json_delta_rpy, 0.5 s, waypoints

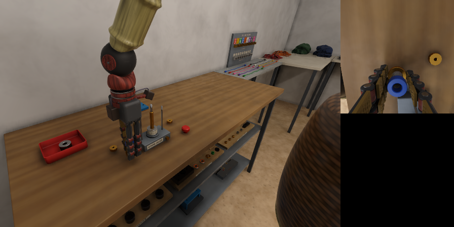R 476 414 49, 1 0 -100, 97 25 1, 34. Camera 52 501 409, 77 -42 -49, -47 -88 1

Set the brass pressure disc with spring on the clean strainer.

{"arm": {"position": {"x": 11.2, "y": -19.9, "z": 99.8}, "rotation": {"roll": -0.1, "pitch": 0.1, "yaw": 0.0}, "grip": 0.20}}
